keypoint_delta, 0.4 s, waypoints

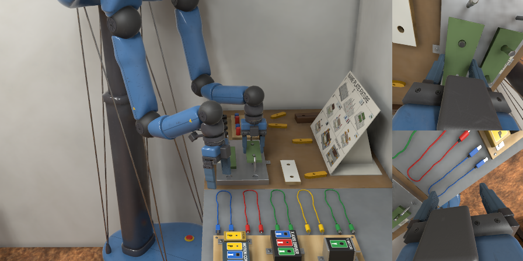R 47 826 1343, 10 99 -10, -49 -4 -87, 94. L 192 901 1669, 0 100 0, -100 0 4, 55. Base. Camera 964, -1 44 90, 100 3 0

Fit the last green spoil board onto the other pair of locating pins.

L500509501512501499488501500
